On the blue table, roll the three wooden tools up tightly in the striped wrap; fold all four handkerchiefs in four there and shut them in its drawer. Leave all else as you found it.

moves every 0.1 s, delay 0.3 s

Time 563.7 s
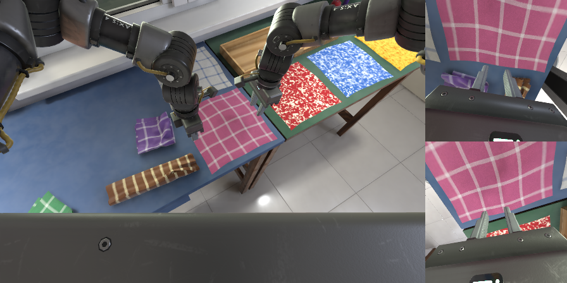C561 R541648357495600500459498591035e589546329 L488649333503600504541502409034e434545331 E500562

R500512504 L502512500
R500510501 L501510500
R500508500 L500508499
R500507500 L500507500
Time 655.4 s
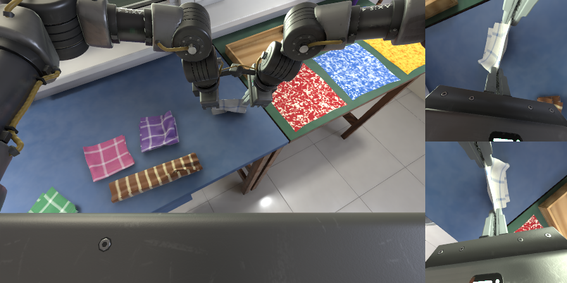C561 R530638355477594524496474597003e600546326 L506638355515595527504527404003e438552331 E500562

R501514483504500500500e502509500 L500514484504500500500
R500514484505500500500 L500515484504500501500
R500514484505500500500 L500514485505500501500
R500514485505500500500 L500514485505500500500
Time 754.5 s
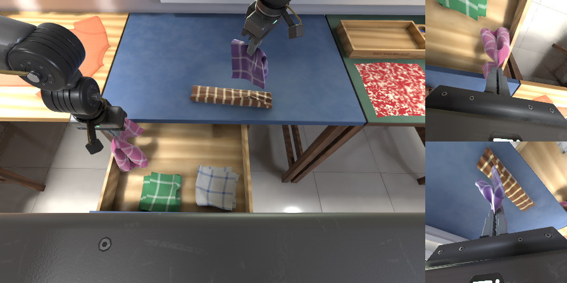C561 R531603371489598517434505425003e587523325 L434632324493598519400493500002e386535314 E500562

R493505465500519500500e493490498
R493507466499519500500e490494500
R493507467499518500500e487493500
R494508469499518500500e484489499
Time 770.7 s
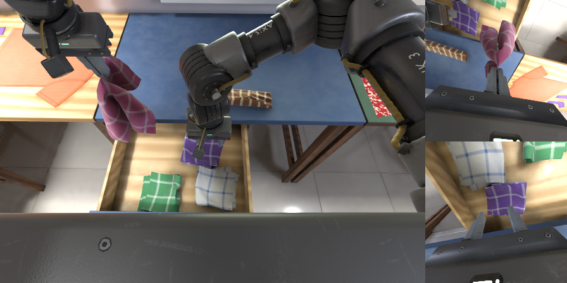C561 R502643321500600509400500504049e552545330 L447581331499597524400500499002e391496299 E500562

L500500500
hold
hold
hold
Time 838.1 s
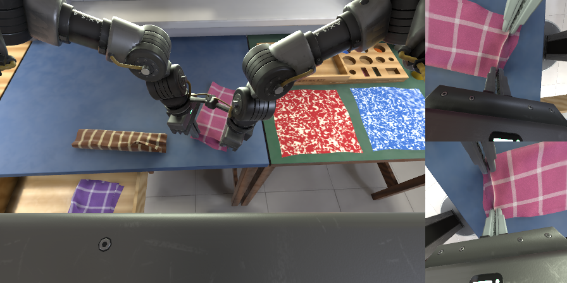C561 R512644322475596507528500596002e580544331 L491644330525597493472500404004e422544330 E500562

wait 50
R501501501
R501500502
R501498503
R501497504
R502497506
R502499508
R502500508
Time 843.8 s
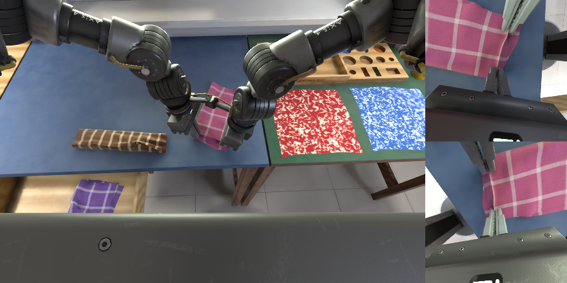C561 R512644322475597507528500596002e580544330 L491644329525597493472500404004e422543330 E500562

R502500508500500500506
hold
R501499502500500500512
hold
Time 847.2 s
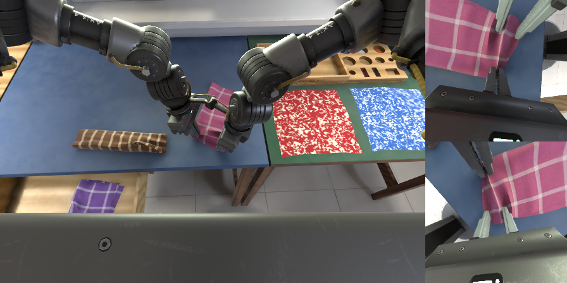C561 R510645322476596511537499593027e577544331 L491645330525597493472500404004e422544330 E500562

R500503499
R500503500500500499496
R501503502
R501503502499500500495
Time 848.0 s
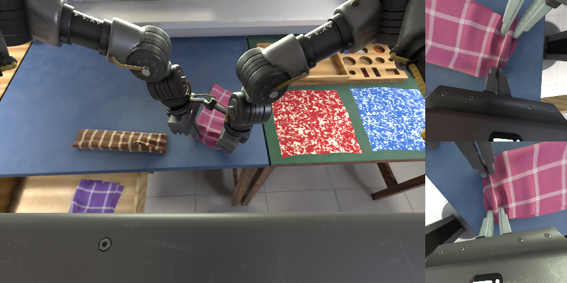C561 R510645322476597511537499593012e576544331 L491645330525597493472500404004e422544330 E500562

hold
hold
hold
hold
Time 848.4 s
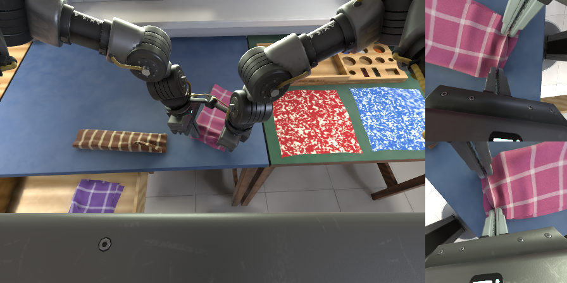C561 R511645323476596511536499593003e577545331 L491645330525597493472500404004e422544330 E500562

hold
R502500501 L499500500
R502497501 L499498500
R501494501 L499494501
R501490501 L500490501
R501484502 L500484502
R502480503 L501480503
R503478505e504479497 L501478506
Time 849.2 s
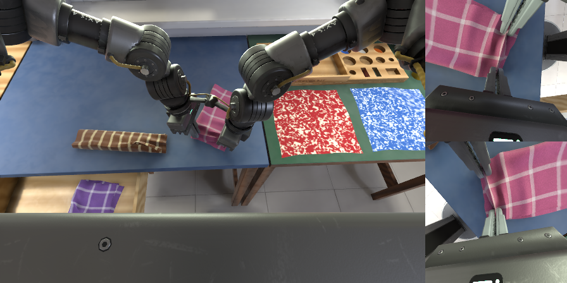C561 R511643322476596510537499593003e578543330 L491644329525597493472500404004e422543329 E500562

R504481505e505481497 L501481506
R503488504e501486497 L501488504
R501495501e501495499
L499500500
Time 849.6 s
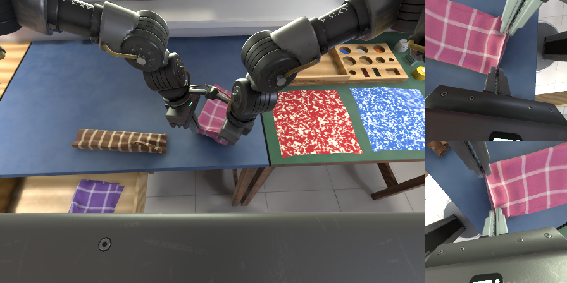C561 R511636324476596511537499593003e579537330 L491636331525597493472500404004e421538329 E500562

hold
hold
hold
hold
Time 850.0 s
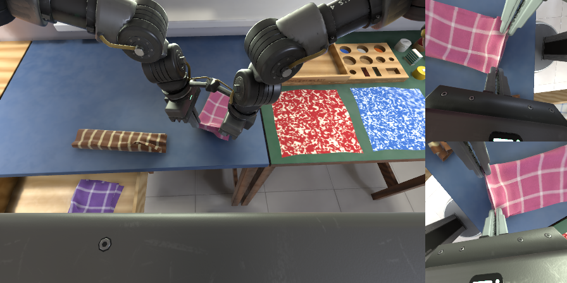C561 R512633325476596511537499593003e580534329 L492633332525597493472500404004e421535328 E500562

R501495500500499499500 L499495501
R502488501 L500489502500501500500
R502483502500498500500 L500484503
R503483503499498500500 L500483503500501500500
R504484506499497500500 L501483505500501501500
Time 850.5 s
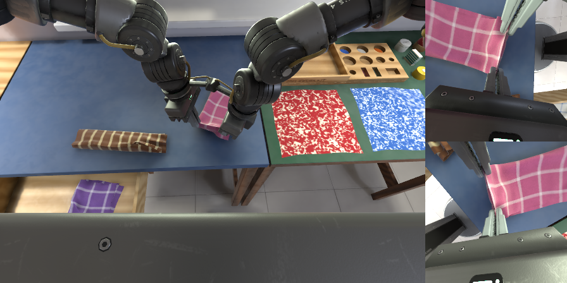C561 R512632325476597510536499593003e580533329 L492632332525597493472500404004e421535328 E500562

R504485509 L502484509500502501500
R505487510499498500500 L502487510e505486498
R504489509 L501490509500501500500
R503493506500499500500 L500494506
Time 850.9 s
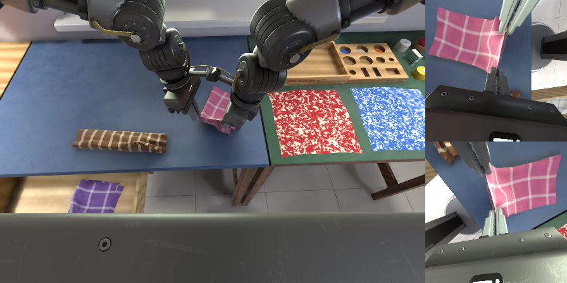C561 R513625327475596509533500594003e583528328 L493625334525597492470500405004e421531327 E500562

hold
hold
hold
hold
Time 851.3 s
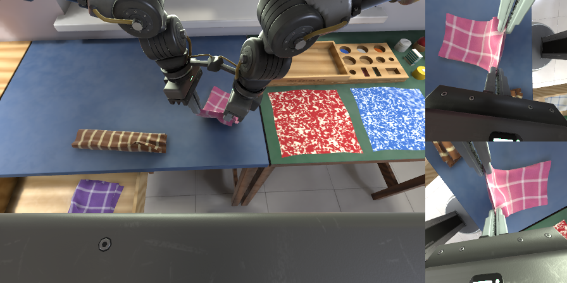C561 R514621330475596508532500595003e585525327 L493621336525596492469500405004e422527327 E500562

R504501506499501500500 L502501508499501501500
R507501514497502500500 L505501517498502502500
R509502521496503501500 L508502524496503502500
R510503522496503501500e509503499 L508503525496503502500
R509506521496503501500 L508506524496503502500
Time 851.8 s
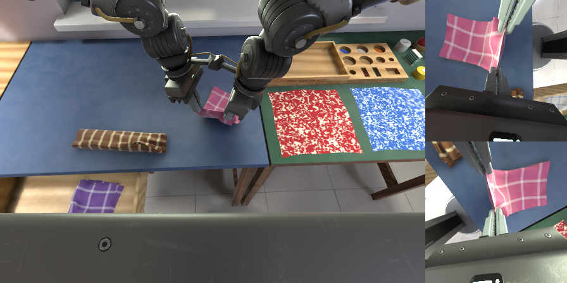C561 R514621332475596508532501595003e586526327 L494621338525596491468499405004e423527327 E500562

R508508520496503501500 L507508523497503502500
R508512519496503501500 L506512522497503502500
R509515520497503501500 L507515522497503502500
R509519519497502501500 L507519522497503502500
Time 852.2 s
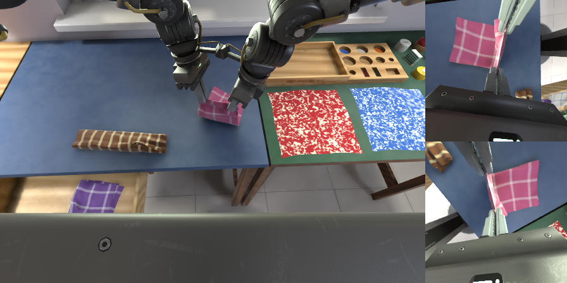C561 R517623340473596503536507593003e589527326 L497623347522596484464493407004e431529328 E500562

R508520519497502501500 L506521522498502502500
R507521517498502501500 L506521521498502501500
R507521516498502500500 L505521519
R507520513 L504519516499501501500
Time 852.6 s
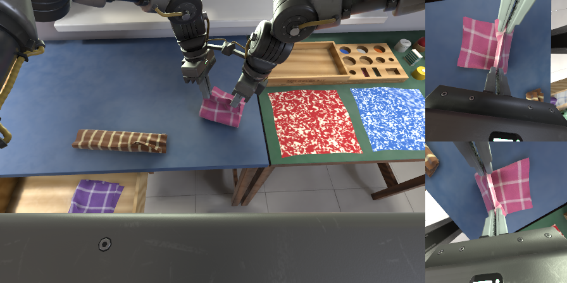C561 R520629348472596500539512591003e591533327 L500629356520596479460488409004e443534330 E500562

R505517511499501500500 L503517514
R505515509e498509501 L503516511500500501500
R505514508499500500500e497507501 L502514510500500501500
R504511507 L501512509
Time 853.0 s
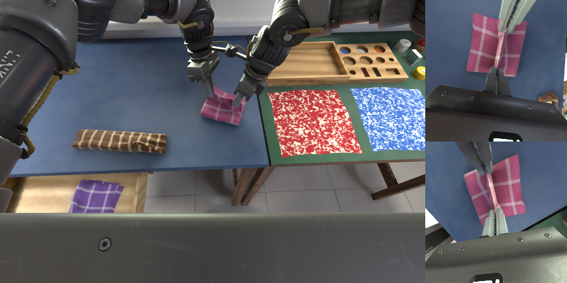C561 R522637354471596498541514590003e591540328 L503637363518595476459485410004e454542329 E500562

R503508505499500500500 L501508508500500501500
L500505504
R502503500
hold
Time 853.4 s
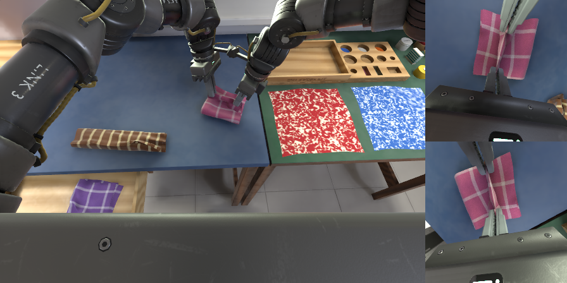C561 R523640357470595497541515590003e589542328 L504640366518595475459484410004e462548328 E500562

hold
hold
hold
R502500500500500499505 L499500501501500500504
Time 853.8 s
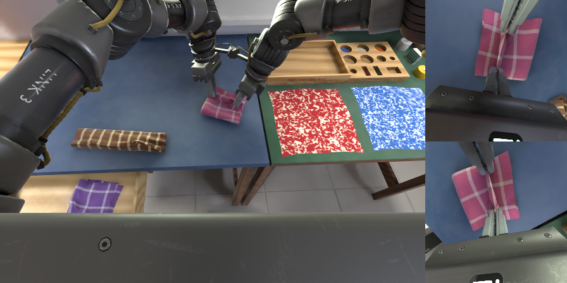C561 R524641357470595497541516590003e589543329 L504641367518595475459484410004e464550328 E500562

R502500501501500499510 L499500502501500500509
R502500502 L500500503502500500500
R501500503502500499508 L501500503502500500516
R502500504 L502500503502500500500
R502500504502500499500 L502500504502500499500
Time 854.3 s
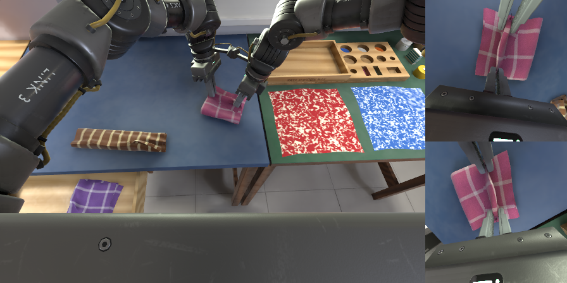C561 R524641358471596498541515590014e589543329 L504641367518595476459485410011e463550328 E500562

R502500506503500499500 L503500506503500499500
R503500507504500499500 L503501508504500498500
R504500509504500498500 L504501510504500498500
R506500511505500497503 L505501511505500498503
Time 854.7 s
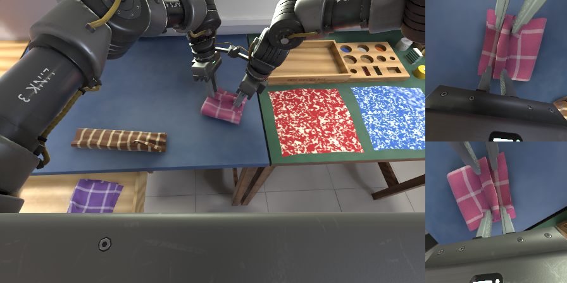C561 R525641359472596500541512590020e589542329 L505641369519596479459488410020e463550328 E500562

R505500513506500497500 L506500512506500497503
R506500513507500497500 L506500513507500497500
R506500513507500497500 L505499513507500497497
R505498512507500497500 L506498512507500497500
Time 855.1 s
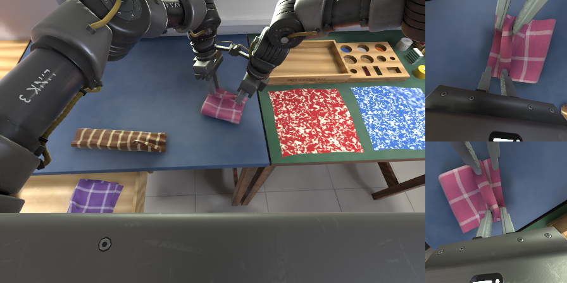C561 R527641363475597506541505591020e588542329 L507641373521597485459494409023e463551328 E500562

R504494509506500497500 L504494510506500497503
R503488506505500498500 L504488507505500497504
R502482505504500498500 L502481505504500498500
R501477503503500499503e502481497 L501476502503500499505
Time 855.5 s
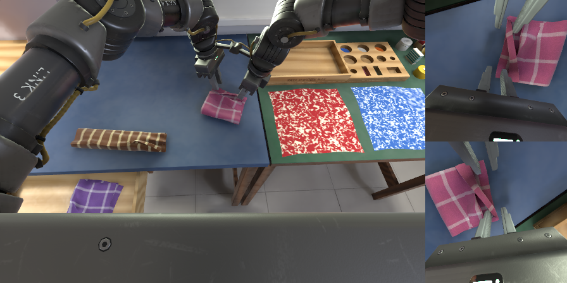C561 R529641368478596515541495591023e588541329 L509641378525597493459505409020e461550328 E500562

R498473495e502477496 L498473495
R495471488501500500505 L494471488
R492471483 L492472483
R492476482 L492476482500500499500
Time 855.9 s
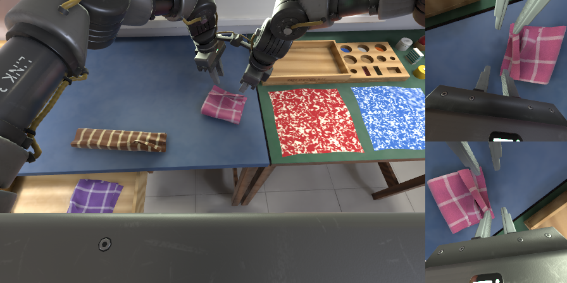C561 R530634370480596520541490591023e588536328 L510634379527596498459510409026e457545329 E500562

R495485488 L494485488
L498494495500500500503
L500500499
hold
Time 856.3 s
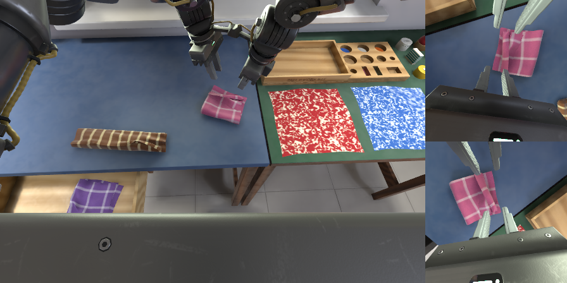C561 R527623364480596521541489591028e590528326 L507623373528596499459511409026e448535330 E500562

hold
hold
hold
hold
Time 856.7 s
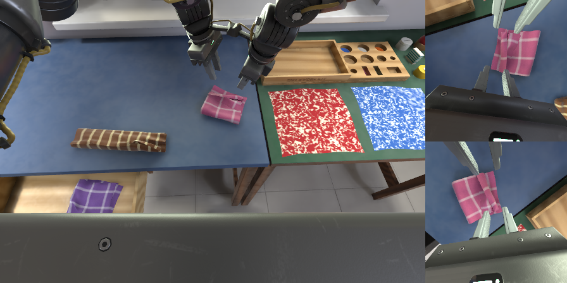C561 R527623363480596520541489591028e589527326 L506623373528596499459511409029e446534329 E500562

R500500500
hold
hold
hold
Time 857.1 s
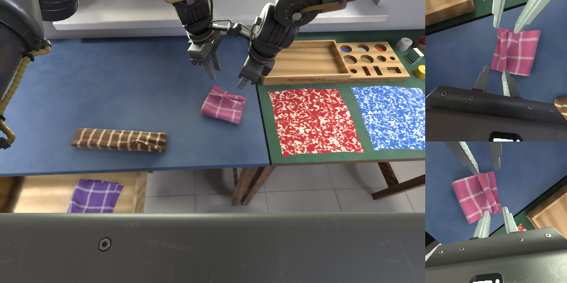C561 R527623363480596520541489591028e590527326 L506623373528596499459511409029e446534329 E500562

R499500498499495499503 L492498496501505501500
R499499497499489498506 L483497491503510501500
R499499496499485497500 L475495488505513502500
R499498495498483497504 L472494485506515502500e472480496
R499499495498482496500 L471493484506517502500
R499499495498481496500e490492500 L470494484507518503503
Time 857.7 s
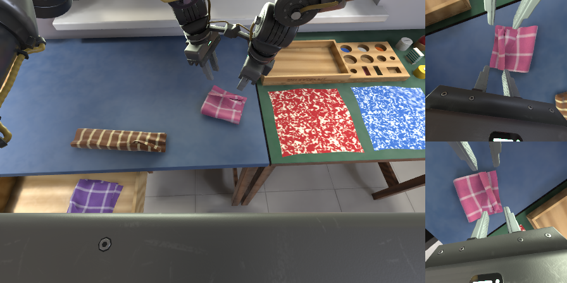C561 R526623362480596518535490593034e589526326 L503622371527596499453512412029e443532329 E500562

R499499495498481496500e488492500 L471494484507518503500
R499498496498480497506e489492500 L472495484507518503500
R498499496498480497500 L475495485506518503500e476489493
R499499497498480496500 L479496487506518503500e478496495
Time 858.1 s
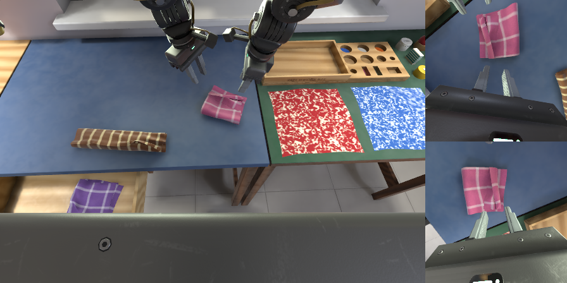C561 R526622361481598511511491599038e586524326 L492620365524597502435517426030e431524327 E500562

R498501497499481496500 L483497488505518502500
R497501499500481496503e486500502 L487498489505518502500
R495503499501480496500 L489499489504518502500
R495503500502480496500 L491499490503517502503
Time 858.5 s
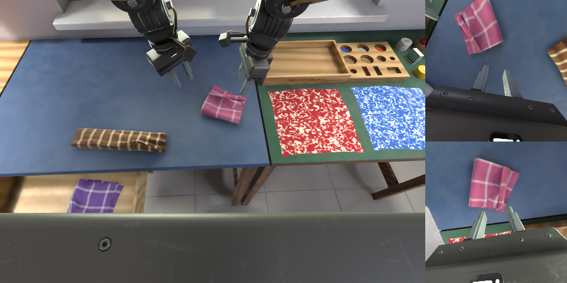C561 R526622359484599503483494598044e582522326 L482618360521598506418520446032e422520325 E500562

R494504500502480496500e485502502 L492499490503517502500e491498497
R493504500502481496504e486506502 L492498491503516502500e489502498
R492506500501481496500 L493499491503516501500
R491506501502480496500 L493499492503516501500
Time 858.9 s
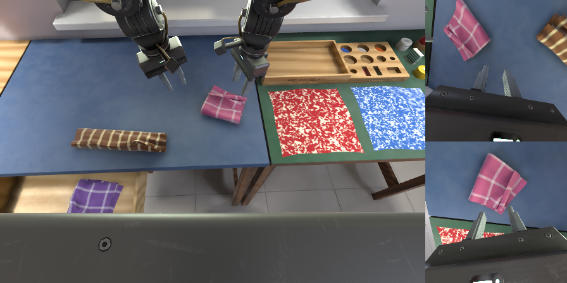C561 R524623359489599501457495590047e576521327 L477618355520598506407521469032e417517323 E500562

R491507501502480496500e482506502 L493499492503517502500
R491507501502481496503e485508502 L493499491503518502500
R492509501501482497500 L494499491503519502500
R492510501501482497500 L494499491503519502500
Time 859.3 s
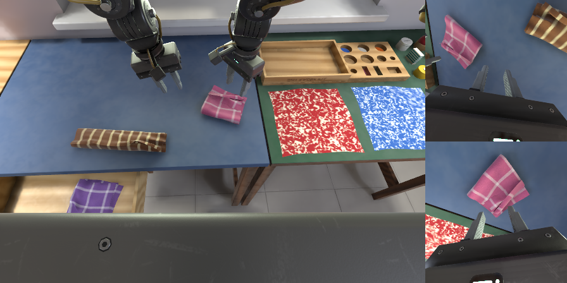C561 R521625359494600500434496575051e569523327 L475617352519598506402520492035e413517322 E500562

R491511501502483497500e484508501 L495499492504519502500e494499498
R492511501502486497504e488512502 L495499492504519502503e492504499
R495511500501491498500e492512502 L496500492503520502500
R497511500501494499500e494511502 L497500493503520502500
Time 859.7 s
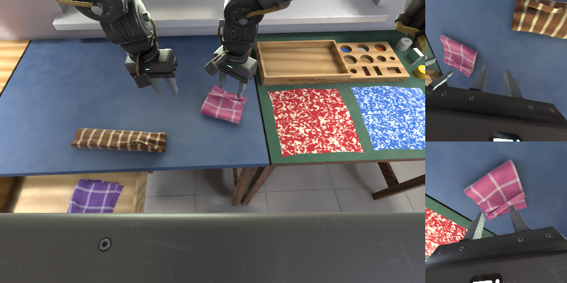C561 R517628359498600501417498555054e563526328 L472617348518598506403517518035e412515320 E500562

R499513500e495508501 L499500494503520502500
R499515499500499500500e496512502 L500499494504519501500
R500517500 L500500494503519501500
R499517500 L500500494503519501500
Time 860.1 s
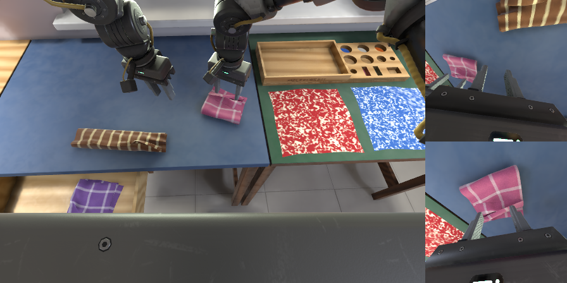C561 R515633360501600503409500542058e559530329 L470617345517598506411513544038e410516320 E500562

R500516499 L501501495503520500500
R500512499 L501500495503520500503
R501507501 L501500495502520500500
R501503503 L501500495502520500500e494506500
